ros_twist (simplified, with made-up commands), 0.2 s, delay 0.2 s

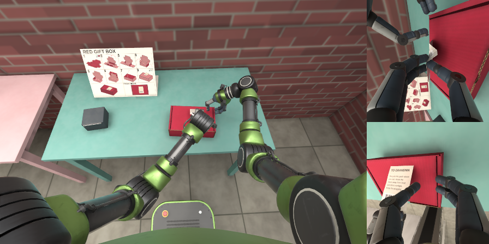R 625 -185 128, 3 28 -96, -7 -96 -28, 30, tips 0 -24 146, 12 23 147, -12 23 146. L 581 -100 154, 83 -10 -54, -52 16 -84, 0, tips 0 6 144, 12 -7 146, -12 -6 146. Base. Camera 102 -4 906, 50 -2 -86, -4 -100 0

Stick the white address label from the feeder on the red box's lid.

right_twist: {linear: {x: 0.000, y: 0.000, z: 0.000}, angular: {x: 0.00, y: 0.00, z: 0.00}}
right_gripper: {position: 0.030}
right_thumb: {thumb_x: 0.000, thumb_y: 0.000, thumb_z: 0.000}
right_index: {index_x: 0.000, index_y: 0.000, index_z: 0.000}
right_middle: {middle_x: 0.000, middle_y: 0.000, middle_z: 0.000}
left_twist: {linear: {x: -0.031, y: 0.001, z: -0.074}, angular: {x: -0.12, y: 0.07, z: 0.15}}
left_gripper: {position: 0.000}
left_thumb: {thumb_x: 0.000, thumb_y: 0.000, thumb_z: 0.000}
left_index: {index_x: 0.000, index_y: 0.000, index_z: 0.000}
left_middle: {middle_x: 0.000, middle_y: 0.000, middle_z: 0.000}
cmd_vel: {linear: {x: 0.000, y: 0.000}, angular: {z: 0.00}}
